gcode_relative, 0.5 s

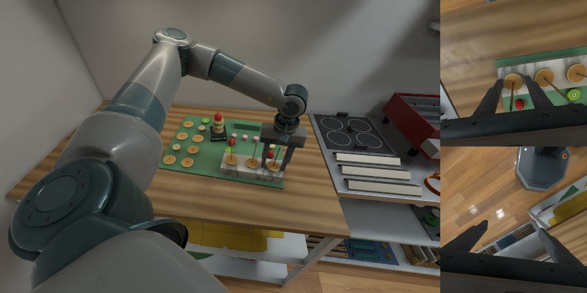R 463 -242 238, 0 0 -100, 0 100 0, 128. L 550 255 58, 0 1 -100, -57 82 0, 59. Base. Head 47 44. Camera 111 60 579, 49 53 -70, 73 -68 0

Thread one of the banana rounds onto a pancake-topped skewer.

T2 G91 G1 X0.2 Y0.1 Z63.9 A-0.2 B-0.1 C1.6 S58.9
